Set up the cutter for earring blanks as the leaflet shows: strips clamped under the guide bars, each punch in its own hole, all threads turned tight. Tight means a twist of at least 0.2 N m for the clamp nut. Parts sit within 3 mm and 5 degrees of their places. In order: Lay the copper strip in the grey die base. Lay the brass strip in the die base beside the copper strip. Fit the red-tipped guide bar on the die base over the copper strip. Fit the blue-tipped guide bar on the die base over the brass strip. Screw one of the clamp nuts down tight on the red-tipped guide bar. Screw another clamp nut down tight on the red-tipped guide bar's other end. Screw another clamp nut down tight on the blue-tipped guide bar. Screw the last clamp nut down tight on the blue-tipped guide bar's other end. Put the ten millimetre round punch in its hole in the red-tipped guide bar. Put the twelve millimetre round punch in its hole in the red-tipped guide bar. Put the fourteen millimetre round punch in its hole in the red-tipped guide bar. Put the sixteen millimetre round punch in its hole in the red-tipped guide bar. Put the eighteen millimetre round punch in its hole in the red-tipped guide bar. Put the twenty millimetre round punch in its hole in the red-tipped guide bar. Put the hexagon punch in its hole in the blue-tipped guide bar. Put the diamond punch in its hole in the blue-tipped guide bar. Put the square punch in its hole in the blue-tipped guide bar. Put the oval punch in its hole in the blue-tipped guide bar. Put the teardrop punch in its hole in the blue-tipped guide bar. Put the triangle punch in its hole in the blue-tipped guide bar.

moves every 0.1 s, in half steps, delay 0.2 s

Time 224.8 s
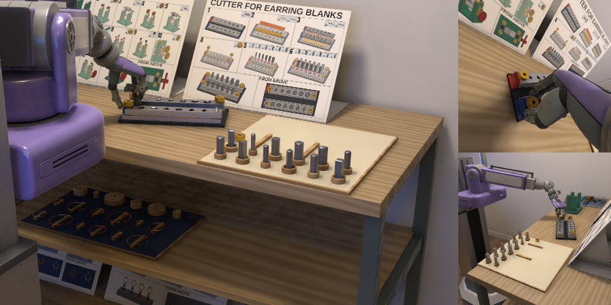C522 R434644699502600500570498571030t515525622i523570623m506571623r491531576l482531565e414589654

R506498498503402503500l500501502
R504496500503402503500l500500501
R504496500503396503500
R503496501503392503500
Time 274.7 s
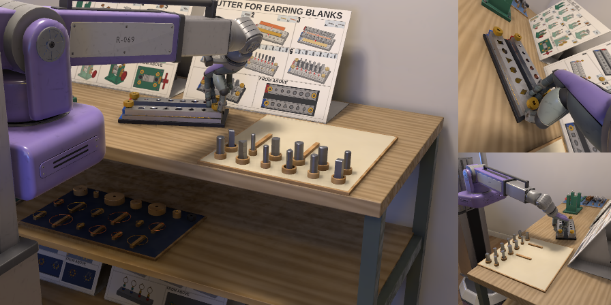C522 R490644694500600503442498582029t515526622i524570623m506570622r491532578l481532570e493590653

R502496499497428503500
R499496498499456503500
R499496498499480503500
hold
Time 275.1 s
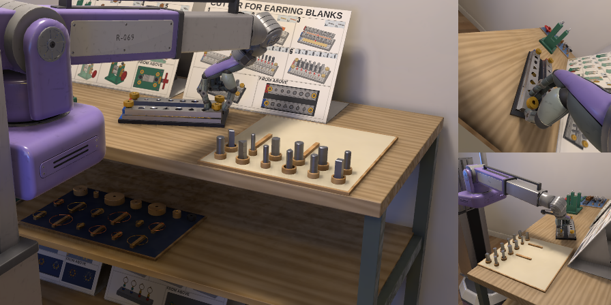C522 R490644695498600501404498528029t515526622i524570623m506570622r491532578l481532570e504590670

R499498498
hold
hold
hold
Rt500502500i500495499m500498500
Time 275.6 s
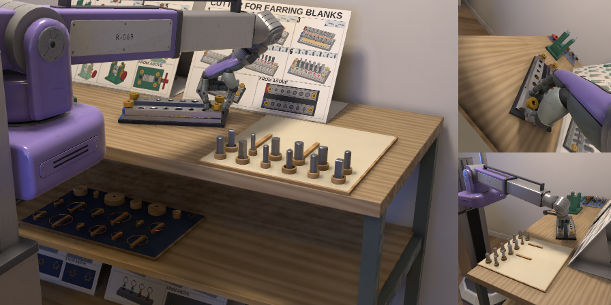C522 R490644695497600501402497519029t515526622i524570623m506570622r491532578l481532570e504591673

R499498498500502500500t500506500i500493499m500494500
Rt500509500i500495500m500491500
R499498498500504500500t500499500m500496500
R499498498500516500500i500497500m500498500
R499498498500532500500t501508498i499498500m500497499r500500499l501500500
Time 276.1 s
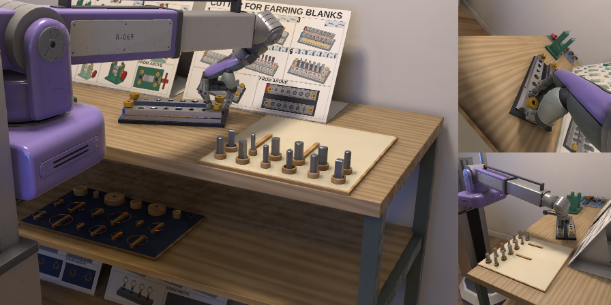C522 R490644694497600500402497520021t515528623i524564623m506564623r491532578l481532570e504591672

R499498496500562500500t502520494i498493498m499492497r500499496l501500498
R499498496500590500500t503529488i498488496m499487494l502499496
R499498496502608499500t504531487i498486496m499485494r500499496
R497498497502614499500i498486496r500499496l502500496
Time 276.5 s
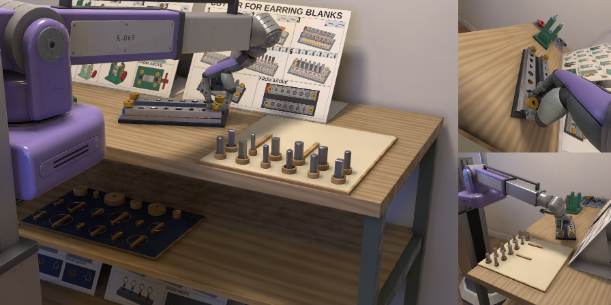C522 R490644695497600501413497549019t514529622i523562623m506563623r491531577l482532569e503591666

R497498497502614499500t506529488m500485494r500499496l501499496
R497498499502616499500t511529487m500484493r500499496l501499496
R499498498501614497500t516529487m499484492r500499496l501499496
R496498495501610497500t520526489m498485493r500499496l501500497
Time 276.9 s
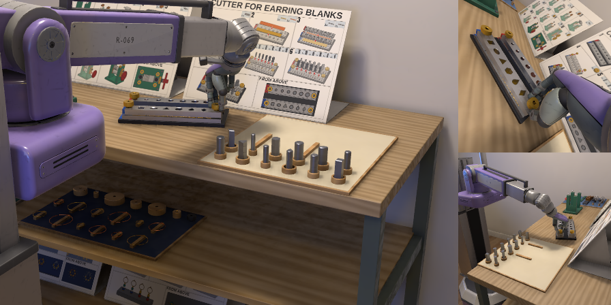C522 R490644695499600502473498596016t504531621i524561622m507563623r492530572l483531563e489590650

R494498496501604497500t518524490r500499496l501500497
R493498498502602499500i497483495m500487494r500499496
R492498501499602498500
R493498503499604498500t510525489i497481494m500489495r500500496l500501499
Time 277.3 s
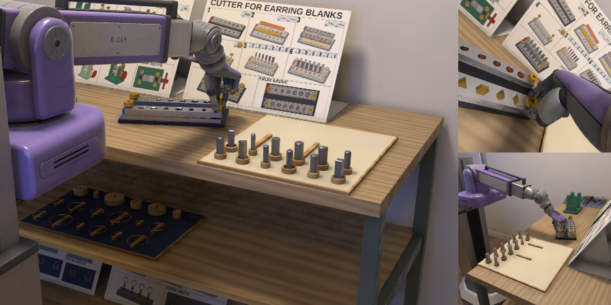C522 R491644694501600502546498589016t512532621i524565623m505561622r492529568l484530559e470590645

R493498505499608498500t505526489i497485496
R493498505499612498500
R495498504499614496500
R497498503499616496500t509525489m500487494r500501498
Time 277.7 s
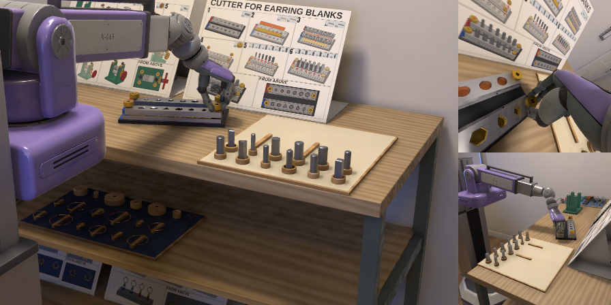C522 R490644694501600501594498535015t511532621i524565623m505562622r492528565l483531557e456590655

R500498504497614499500
R500498504498614501500
R501498502498614501500
R501498502498614501500
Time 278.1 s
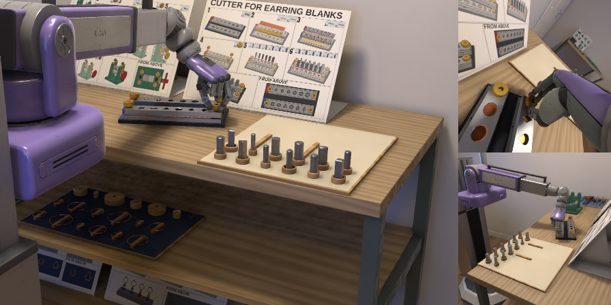C522 R489644694503600500591497458015t510533621i524565623m505562622r492529564l483531557e453590676

R503498501496598501500
R503498501496570501500
R504498499498542501500
Rt509524489
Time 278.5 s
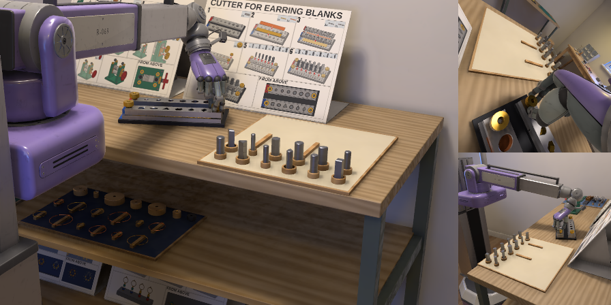C522 R489644695502600497541497409015t511533621i524565623m506562622r492529564l483531557e464591695

R504498499498506501500
hold
hold
R501498497t508519493i498488497m500491496
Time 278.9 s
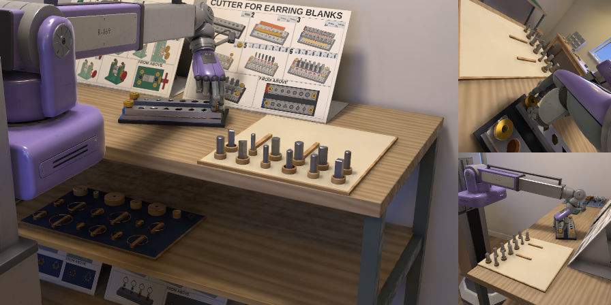C522 R489644695501600496529496404015t511533621i524565623m506562622r492529564l483531557e468591699

R501498497500496500500t503507498i499496499m500497499r500500499l501500500
R501498497500484500500t500499500i500501500m500501500r500499500l501500500
R501498497500466500500r499500500l500500501
R501498497500436500500i500501500m500501500r500501500l500500501
R501498497500408500500t499500500m500501500r500501500
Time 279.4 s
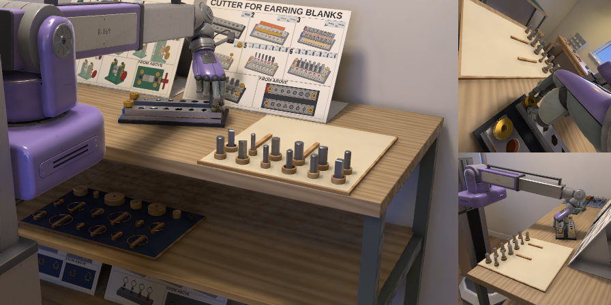C522 R489644695501600497533496406018t511531621i524566623m506563623r493529565l483531556e467591698

R499498498500392500500t499498500i500503500m500502500r500500499
R499500498500388500500t501493500i500505500m500506500r500500503l500500503
R499500496502386499500t503493500i500504500m501507499r499500503l500499506
R499498496502386499500t504494501i500501500r499499506l500501509
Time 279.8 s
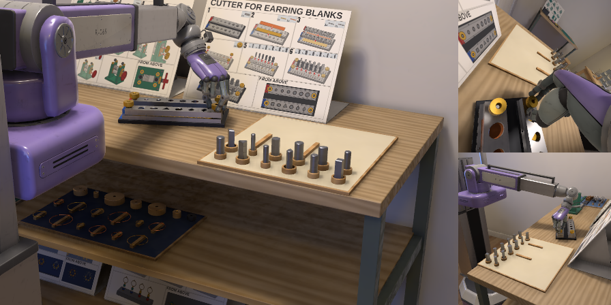C522 R490644695502600497578497438022t511530621i524568623m505566623r492529565l483531557e457591687

R498498494502386499500t503496501i500499500m501501500r499500506l500501505
R500498496502386499500t502499501m500498501r500500505l500501503
R500498496502390499500t500501501r500501503l500501502
R500500496503394501500t499502500m500499500r500501503l500501502
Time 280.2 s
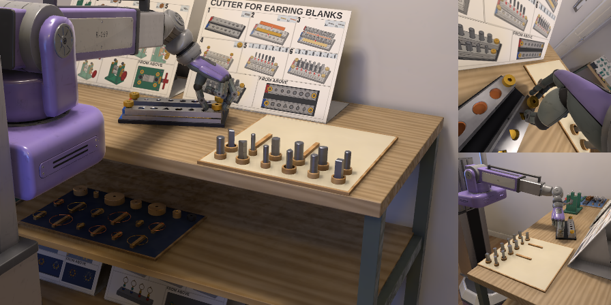C522 R489644695503600499599497513033t515523622i524571623m506572622r492529572l482531564e452590665

R500500496503396501500r500502503l500501506
R503500497504400500500
R505500496504398500500t498499500
R503498497503396503500t499499500
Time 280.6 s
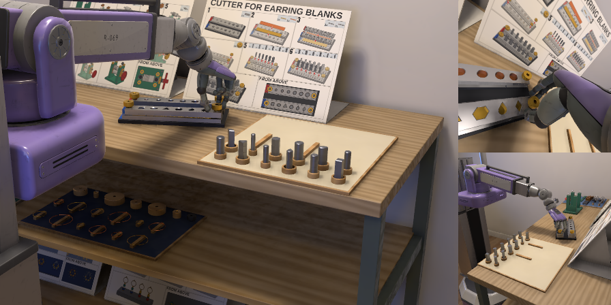C522 R489644695502600500564498577029t516526622i524571623m506570623r492530576l482532567e462589649

R504496499503392503500
R503496501501388504500
R502498499501386504500
R502498499501386504500
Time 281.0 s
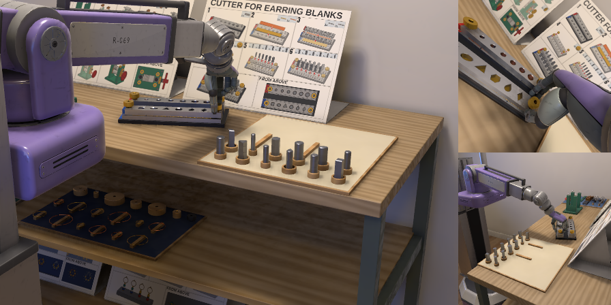C522 R489644694501600502498498600030t515525622i524571623m506570623r492531578l482532570e479590645

R502498499501386504500
R502496499499386503500
R502496499499400503500
R502496499499428503500
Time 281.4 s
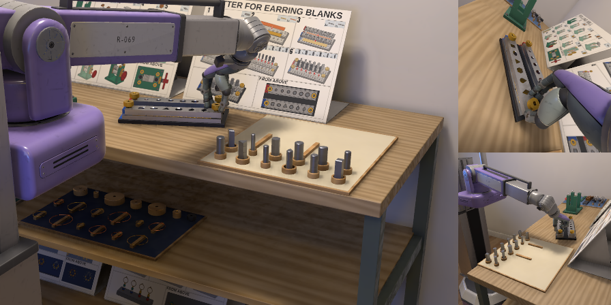C522 R489644694499600503427497568030t515525622i524571623m506570623r492531578l482532570e497590657

R502498499497456503500
R499498498497480503500
R499498498
R499498498500500500500
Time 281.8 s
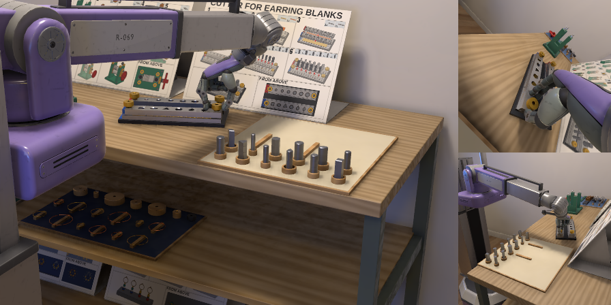C522 R490644694497600501402497522030t515525622i524571623m506570623r492531578l482532570e504591672

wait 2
Rt500501500i500496500m500499500
R501496497500502500500t500505500i500493500m500495500
Rt500508500i500493499m500492500
R499498498500504500500t500501500i500493499m500495500
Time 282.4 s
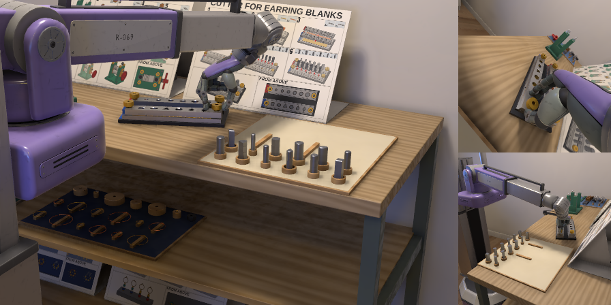C522 R489644694497600501402497519030t515525622i524570623m506570623r492531578l482532570e504591673

R497498499500516500500t501498500m500495500
R499498498500532500500t501508498i499499500m500498499
R499498498500562500500t502521494i499495499m499493497r500499496l501500497
R499498498502590499500t503529489i498490497m499489495l501499496
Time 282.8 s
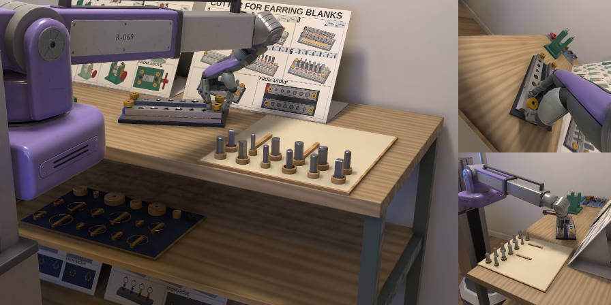C522 R489644695497600500403497524022t514526622i524562623m506564623r492531578l482532570e504591671

R499498496502610499500t504528488i498488496m499488494r500499496
R497498497502614499500t505530487i498487496m500487494r500499496l501499496
R497498497502616499500t506529487m500486494r500499496l502500496
R497498499502614499500t511529487m499485493r500499496
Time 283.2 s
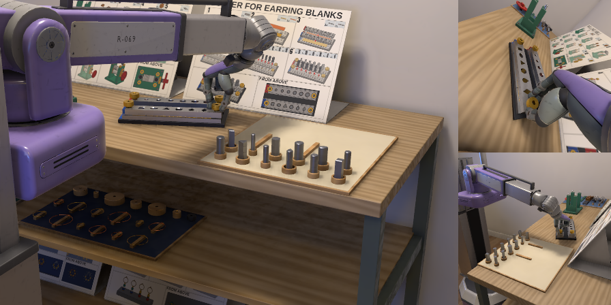C522 R490644695498600502430497572018t513529622i524562623m506563623r492530575l483531567e497590657

R497498497502612499500t517528487r500499496l501500496
R496496495502610499500
R495498498501606497500t517526488i496485495r500499496l500499496
R493498498499602498500t514525489i496482495r500499496l500500497
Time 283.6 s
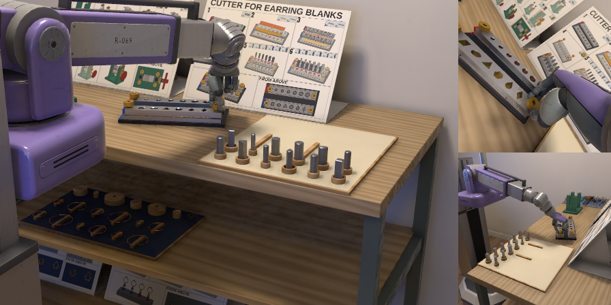C522 R490644695499600503502497600015t506532620i525562623m505563622r492529571l484531562e479590645

R492498501499602498500
R493498503499606498500t509525489i497480494m501487495r500500497
R493498505500608496500
R495498504499612496500
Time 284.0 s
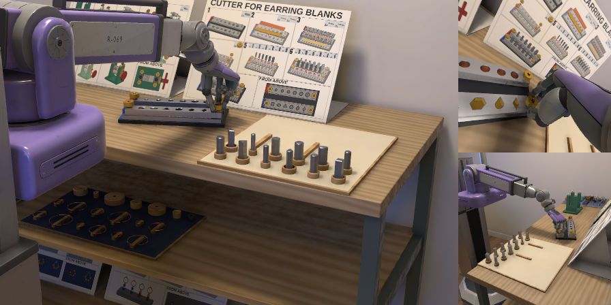C522 R490644694501600502568498573016t514532621i524565623m505562622r492528566l483531558e462590648

R495498504499614498500m500488494r499501497
R496498506499614498500
R498498505499614498500t508524489
R498498505498616501500
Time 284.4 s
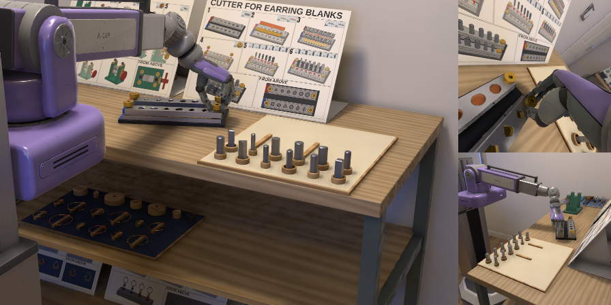C522 R490644694503600501600497506016t514532621i524565623m506562622r492528565l483531557e452590665

R500498504498616501500
R501498504496614501500
R501498502496598501500
R503496501498570501500t509525489
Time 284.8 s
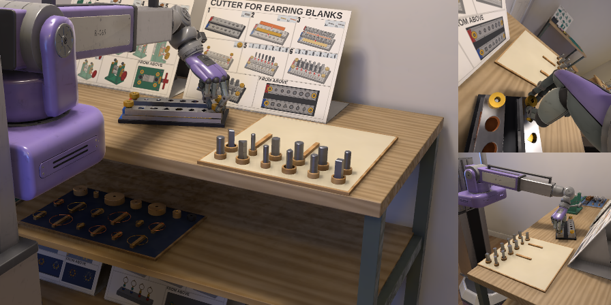C522 R489644694503600499574497433016t514532621i524565623m506562622r492529564l483531557e457591687

R502496499499542503500
R502496499499518503500
hold
R502496499500502500500
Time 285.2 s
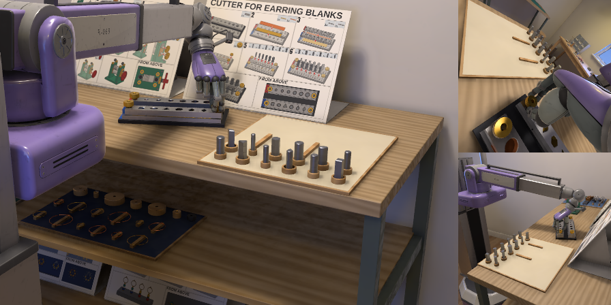C522 R489644695502600497531497405016t513532621i524564623m507562622r492529564l483531557e467591698

Rt511526489i496480494
hold
Rt509520493i497485496m499490496r500500499
Rt503507498i500495499m500497499l501500500
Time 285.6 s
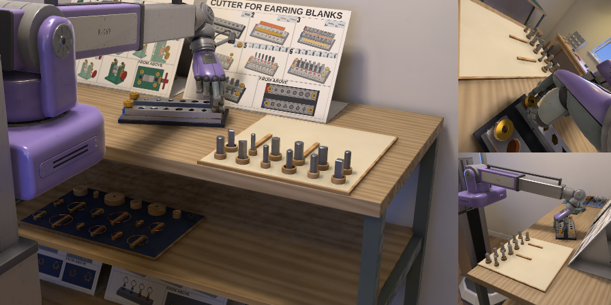C522 R489644695501600497529496404016t512532621i524564623m507562622r492529564l483531557e468591699

R499498498500496500500t500500499i501500500m500501500r499500500l499500500
R499498498500484500500i501501500r499500500l500500501
R499498498500466500500t501500500i500501500m500501500r500500499l500500501
R501498497500434500500t501499500r501500500l501500500
R501498497500406500500t500497500i499502500m500503500
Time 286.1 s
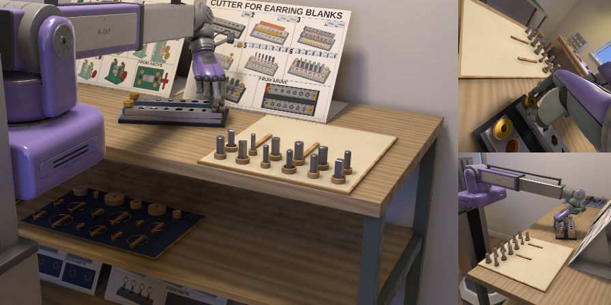C522 R489644695501600497533496406020t512530621i525566623m506564623r491529565l482531556e467591698

R499498498500390500500t500493500i499505499m500506499r500500503l500500502
R497498499500386500500t501494501m500507500r499501507l500499506
R499498496502384499500t502496501i500502500m500504500r499501505l500501510
R500498494502390499500t502498501i500499500m500500501l500500505
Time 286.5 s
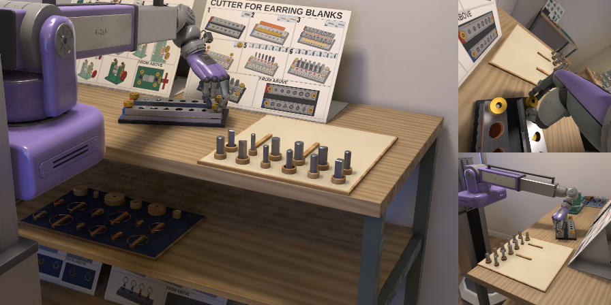C522 R490644695502600498579497439026t513527621i524569623m506567623r492529565l483531557e456591687

R500498494501414497500m500499500r500501503l500500505
R500498496502442499500t501501500m500499500r500501503l500500505
R499498498502470499500t500502500r500501503
Rt500502500r500501503
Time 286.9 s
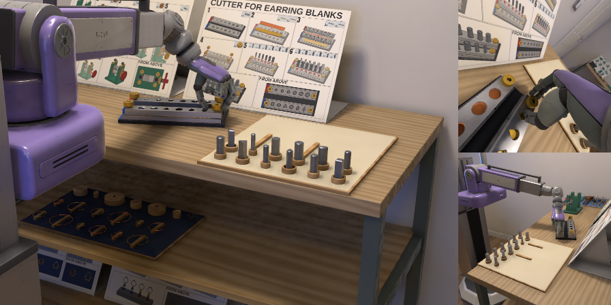C522 R489644695503600499600497507032t515523622i524570623m506571623r492530572l482531564e452590666

Rr500501503l500501502
hold
Rl500501502
hold
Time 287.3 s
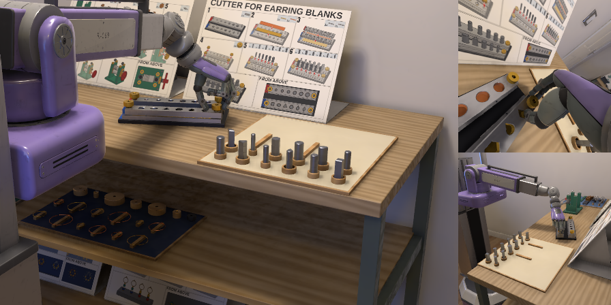C522 R489644695504600500598496520030t515525622i524570623m506570623r492532578l482531569e452590662

hold
R503500497
Rt500501500
hold
Rt499501500
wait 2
Rt500504500i500499500m500497500
R500500500500502500500t500507500i500495500m500493500
Rt500505500i500492500m500495500
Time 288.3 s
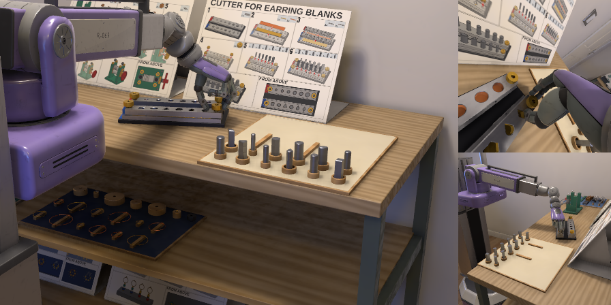C522 R489644695503600500598497520030t515525622i524570623m506570623r492532578l482532570e453590662

R500500500502502499500t500505500m500501500
R499500498502502499500t500504500i500502500m500501500
R499500498500504500500t501507498i499495499m500495498
R500500500500510500500t503524489i497484496m499484494r500499496l501500498
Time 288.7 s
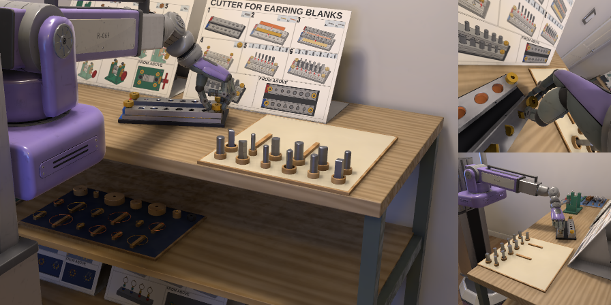C522 R489644695504600501598496519021t515530622i524566623m506568623r492532578l482532570e453590662

R502500499500518500500t505537479i496474492m499476490l502499496
R499500498500540500500t507541474i496473490m499475488r500499496
R499500498500560500500r500499496l502500496
R501500497500572500500r500499496l502500496
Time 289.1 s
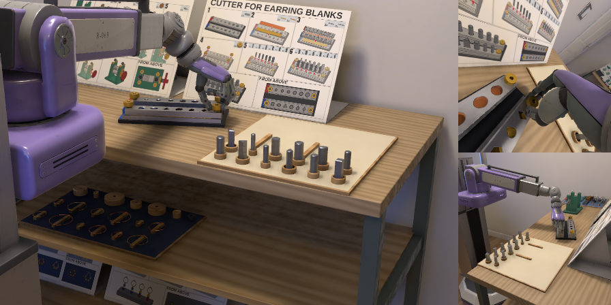C522 R489644695504600500600496509017t514533621i524564623m507565623r492531575l482531567e452590664

R502498499500574500500t508538477i495475491m502480490r500499496l501499496
R501498497498574501500t507535479i495476492m503482491r500499496l501499496
R501498497499574503500t506533482i496478493m501484492r500499496l500500497
R502500499501574502500t505530484i496480494m499484493r500499496l500500497
